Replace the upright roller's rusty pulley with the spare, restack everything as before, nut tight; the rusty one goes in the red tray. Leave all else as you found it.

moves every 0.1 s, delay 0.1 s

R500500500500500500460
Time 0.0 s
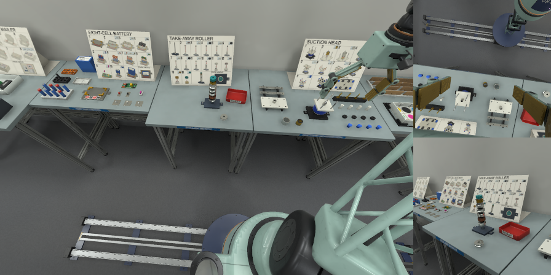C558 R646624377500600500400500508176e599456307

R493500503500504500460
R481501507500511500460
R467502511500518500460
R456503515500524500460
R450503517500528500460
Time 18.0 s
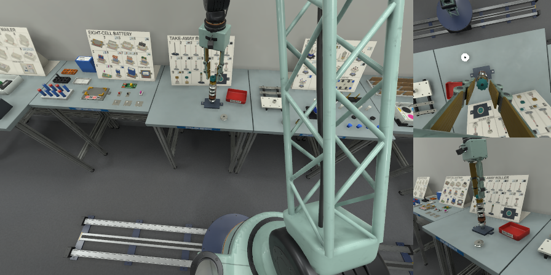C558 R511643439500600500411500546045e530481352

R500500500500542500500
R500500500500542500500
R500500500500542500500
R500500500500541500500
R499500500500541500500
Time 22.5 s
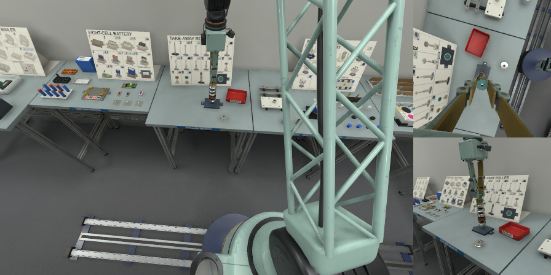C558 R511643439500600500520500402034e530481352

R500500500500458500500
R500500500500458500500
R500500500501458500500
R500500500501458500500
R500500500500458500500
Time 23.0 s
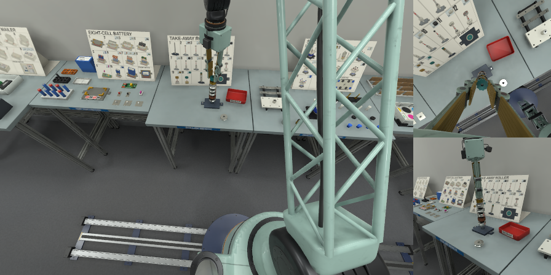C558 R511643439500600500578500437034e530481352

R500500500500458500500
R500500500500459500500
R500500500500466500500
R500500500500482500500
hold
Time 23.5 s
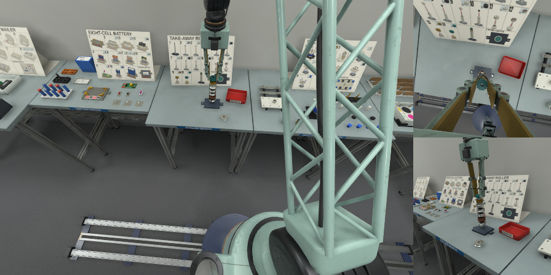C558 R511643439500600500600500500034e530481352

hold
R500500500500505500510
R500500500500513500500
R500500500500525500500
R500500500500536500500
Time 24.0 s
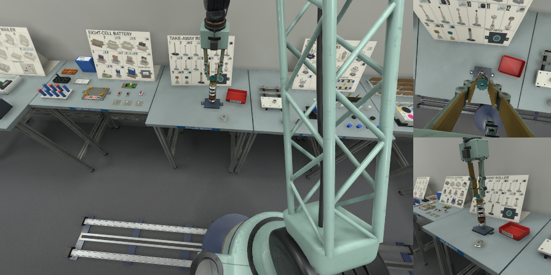C558 R511643439500600500599500489044e530481352

R500500500500541500500
R500500500500542500500
R500500500500542500500
R500500500500542500500
R500500500500542500500
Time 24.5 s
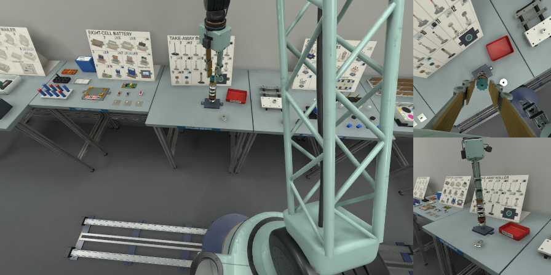C558 R511643439500600500565500424044e530481352

R500500500500542500500
R500500500500542500500
R500500500500542500500
R500500500500541500500
R500500500500541500500
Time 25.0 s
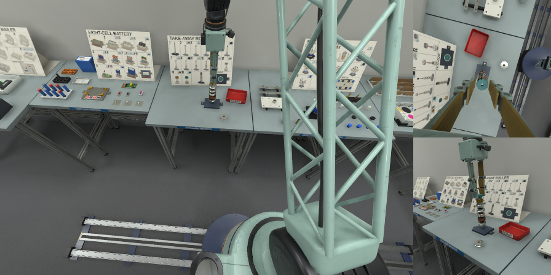C558 R511643439500600500494500400044e530481352

R500500500500542500500
R500500500500542500500
R500500500500542500500
R500500500500541500500
R500500500500541500500
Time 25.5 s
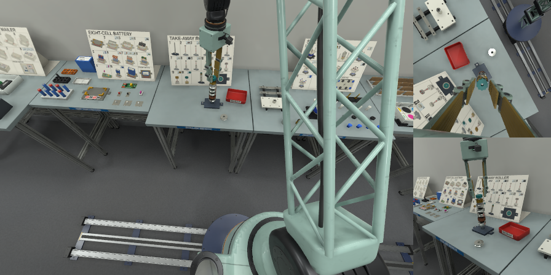C558 R511643439500600500427500432044e530481352

R500499500500542500500
R500499500500542500500
R500500500500542500500
R500501500500542500500
R500500500500542500500
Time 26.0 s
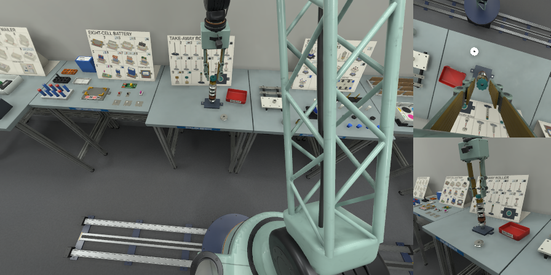C558 R511643439500600500400500509044e530481351

R500500500500541500500
R500500500500541500500
R500500500500542500500
R500500500500542500500
R500500500500542500500
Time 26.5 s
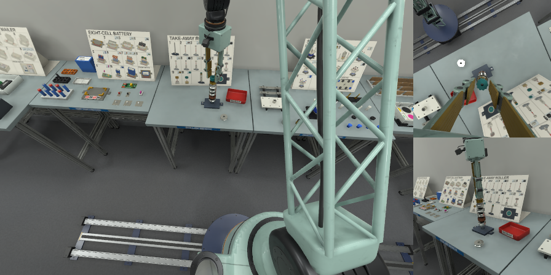C558 R511643439500600500429500570044e530481352

R500500500500542500500
R500500500500541500500
R500500500500541500500
R500500500500542500500
R500500500500542500500
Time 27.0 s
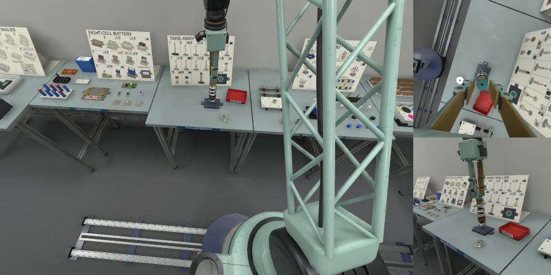C558 R511643439500600500497500600044e530481352

R500500500501542500500
R500500500500541500500
R500500500500541500500
R500500500500542500500
R500500500500542500500
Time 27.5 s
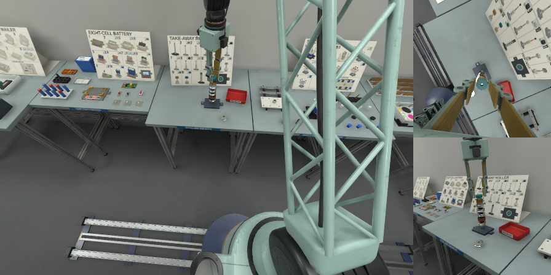C558 R511643439500600500567500575044e530481352

R500500500500535500479
R500500500500515500500
R500500500500492500500
R500500500500473500500
R500500500500462500500
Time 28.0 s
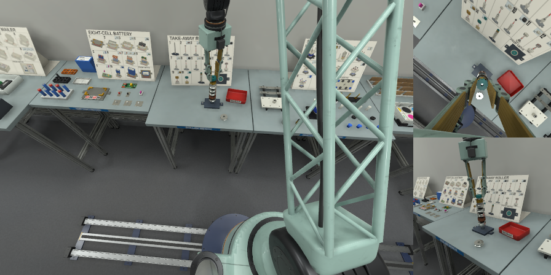C558 R511643439500600500584500554035e530481352

R500500500500458500500
R500500500500458500500
R500500500500458500500
R500500500500458500500
R500500500500458500500
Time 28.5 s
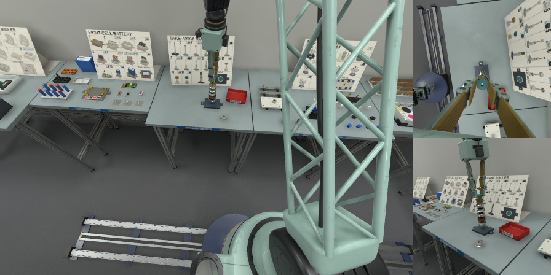C558 R511643439500600500525500597034e530481352

R500500500500458500500
R500500500500458500500
R500500500500458500500
R500500500500458500500
R500500500500458500500
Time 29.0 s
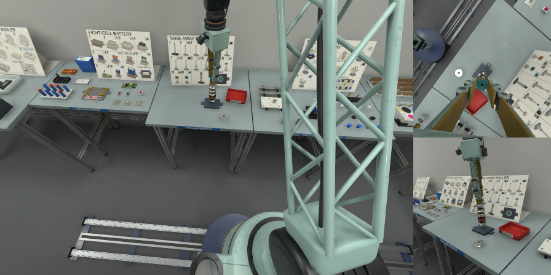C558 R511643439500600500450500587034e530481351

R500500500500459500500
R500500500500459500500
R500500500500458500500
R500500500500458500500
R500500500500458500500
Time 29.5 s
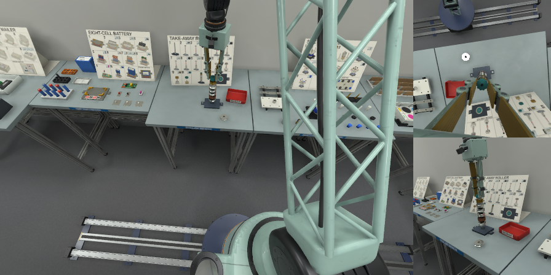C558 R511643439500600500404500529034e530481351

R500500500500458500500
R500500500500458500500
R500500500500458500500
R500500500500458500500
R500500500500459500500
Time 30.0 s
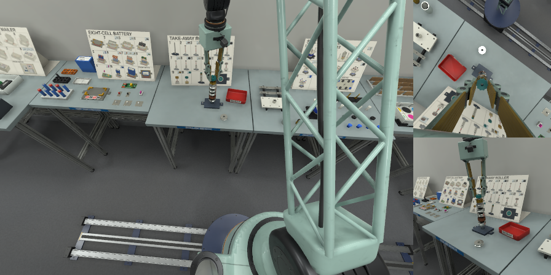C558 R511643439500600500411500454034e530481351

R500500500500458500500
R500500500500458500500
R500500500500458500500
R500500500500459500500
R500500500500458500500
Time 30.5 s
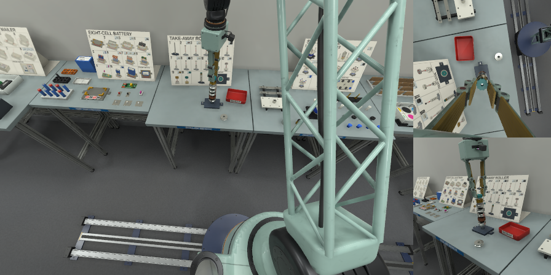C558 R511643439500600500467500405034e530481351

R500500500500458500500
R500500500500458500500
R500500500500458500500
R500500500500458499500
R500500500500458500500
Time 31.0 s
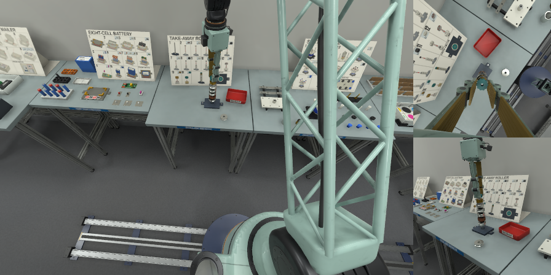C558 R511643439500600500542500409034e530481351

R500500500500458500500
R500500500500458500500
R500500500500458499500
R500500500500459500500
R500500500500459500500
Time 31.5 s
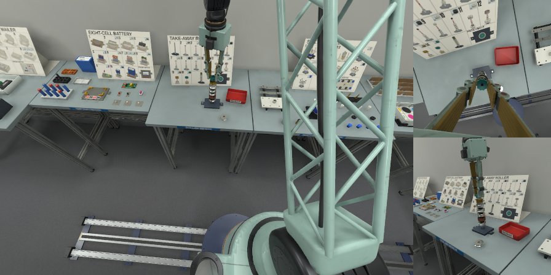C558 R511643439500600500596500470034e530481351

R500500500500466500500
R500500500500481500500
hold
hold
R500500500500506500510
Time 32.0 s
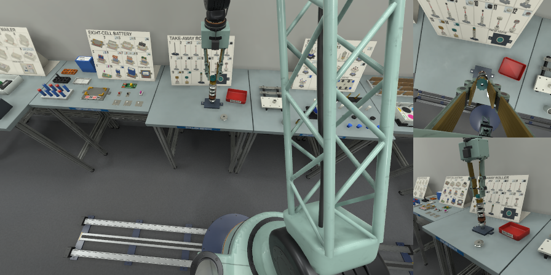C558 R511643439500600500600500502034e530481352

R500500500500513500500
R500500500500525500500
R500500500500536500500
R500500500500542500500
R500500500500542500500
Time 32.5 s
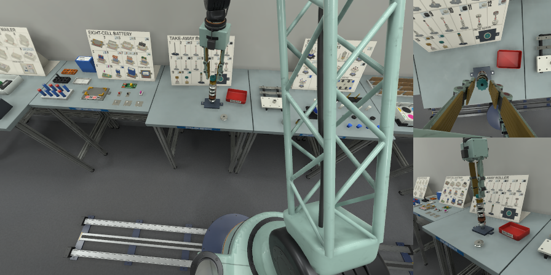C558 R511643439500600500592500461044e530481351

R500500500500542500500
R500500500500542500500
R500500500500542500500
R500499500500542500500
R500500500500542500500
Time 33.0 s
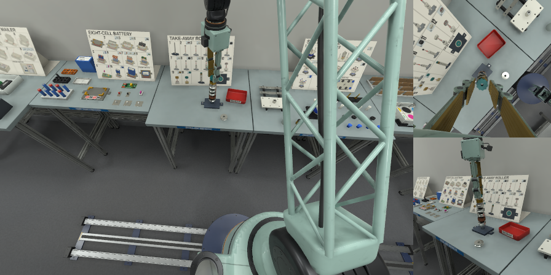C558 R511643439500600500540500408044e530481351

R500500500500542500500
R500500500500542500500
R500500500500542500500
R500500500500542500500
R500500500500541500500
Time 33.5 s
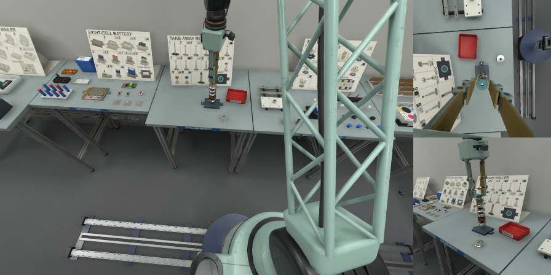C558 R511643439500600500464500407044e530481351

R500500500500541500500
R500500500500542500500
R500500500500542500500
R500500500500542500500
R500500500500542500500
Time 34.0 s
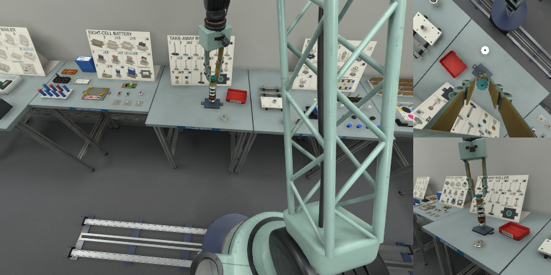C558 R511643439500600500407500464044e530481351

R500500500500542501500
R500500500500541501500
R500500500500542500500
R500500500500542500500
R500500500500542500500
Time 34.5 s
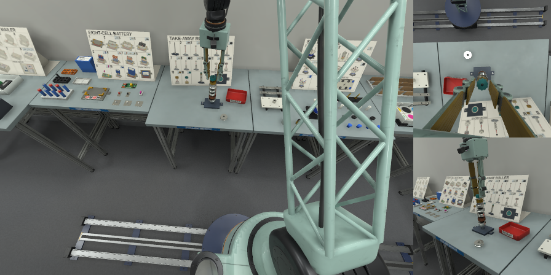C558 R511643439500600500405500532044e530481351

R501499500500542500500
R500500501500542500500
R500500500500541500500
R500500500500541500500
R500500500500542500500
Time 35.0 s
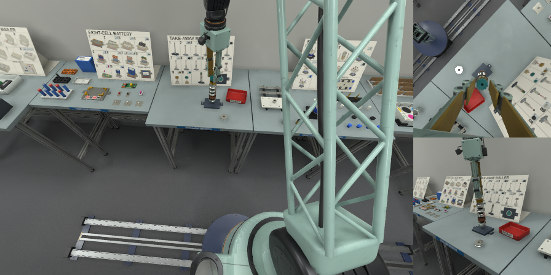C558 R511643439500600500453500588044e530481351

R500500500500542501500
R500501500500542501500
R500500500500542500500
R499500500500542500500
R500500500500542500500
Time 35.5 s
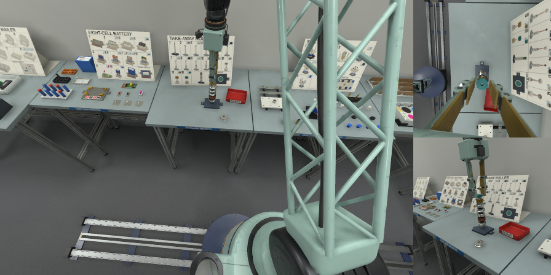C558 R511643439500600500528500596044e530481351

R500500500500542500500
R500500500500541500479
R500500500500527500500
R500500500500506500500
R500500500500484500500
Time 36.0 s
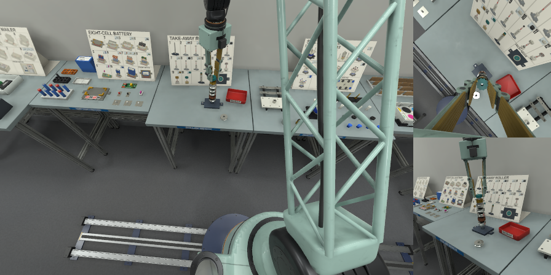C558 R511643439500600500579500561035e530481352

R500500500500468500500
R500500500500459500500
R500500500500457500500
R500500500500458500500
R500500500500458500500
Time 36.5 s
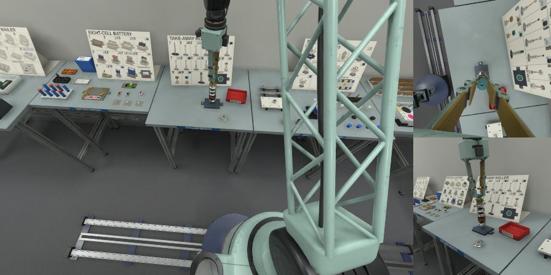C558 R511643439500600500529500596034e530481351

R500500500500458500500
R500500500500458500500
R500500500500458500500
R500500500500458500500
R500500500500458500500
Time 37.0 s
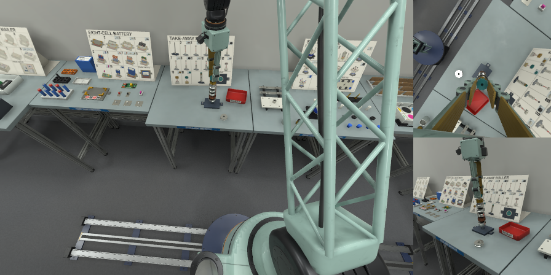C558 R511643439500600500454500589034e530481351

R500500500500458500500
R500500500500458500500
R500500500500458500500
R500500500500459500500
R500500500500459500500
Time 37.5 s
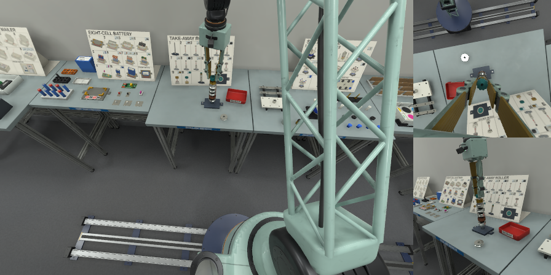C558 R511643439500600500405500532034e530481351

R500500500500458500500
R500500500500458500500
R500500500500458500500
R500500500501458500500
R500500500500458500500
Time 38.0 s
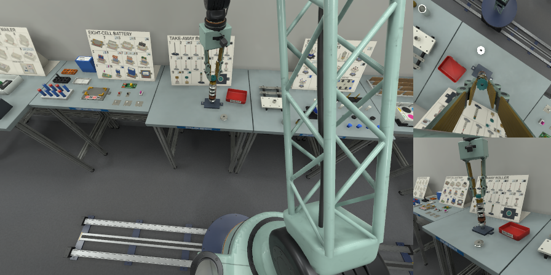C558 R511643439500600500409500458034e530481351

R500500500500458500500
R500500500500458499500
R500500500501458500500
R500500500500458500500
R501500500500458500500
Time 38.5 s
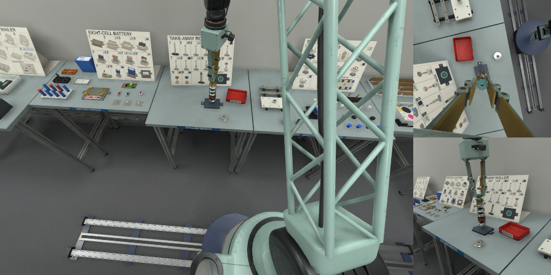C558 R511642439500600500464500407034e530481351

R500500500500458499500
R500500500500459500500
R500500500500458500500
R501500500500458500500
R500500500500458500500
